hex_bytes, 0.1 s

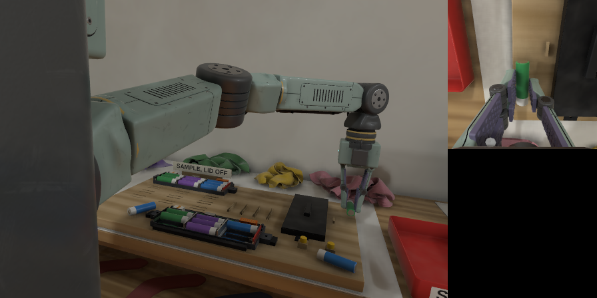R 319 254 690, 0 100 0, -94 0 33, 17. Base. Camera 316, 1 20 98, 100 -5 0

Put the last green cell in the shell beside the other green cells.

8788A87BB7F37DB8C6E9E800800800
